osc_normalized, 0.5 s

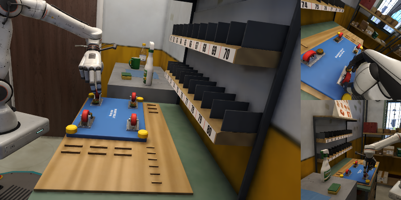R 390 295 100, 10 4 -99, 33 -94 0, 52, tips 22 29 176, 34 102 178, 8 101 177, -14 59 82, -31 58 75. Base. Camera 888 -692 423, -20 93 -31, 96 24 12

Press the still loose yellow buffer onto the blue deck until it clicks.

[0.618, -0.349, 0.157, -0.015, 0.051, 0.002, 0.20, 0.000, 0.007, 0.000, 0.000, 0.000, 0.000, 0.000, 0.005, 0.006, 0.001, -0.002, 0.046, 0.000, -0.005, 0.036, 0.000, 0.000, 0.000]
